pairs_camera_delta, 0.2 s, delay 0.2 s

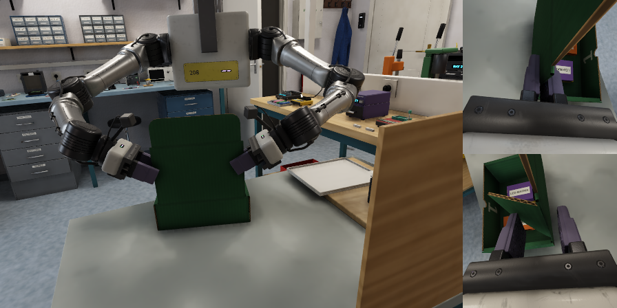R -186 40 691, 89 40 23, 7 36 -93, 44. L 15 26 698, -84 52 15, -5 -36 93, 6. Camera 429, -5 -94 -34

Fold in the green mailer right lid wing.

R: position x=+14 y=+0 z=-3 rotation rx=+0.1 ry=+0.4 rz=+0.1 grip=-44 | L: position x=-1 y=+0 z=+1 grip=-6
